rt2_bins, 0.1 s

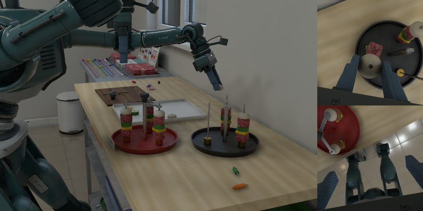R 346 -69 333, 0 0 -100, 0 -100 0, 110. L 673 132 189, 43 -18 -88, -39 -92 -1, 35. Base. Camera 369 -1086 499, 7 95 -30, 100 -7 0

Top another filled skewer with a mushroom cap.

0 128 128 128 128 128 128 0 130 126 128 128 128 128 178 128 128 128
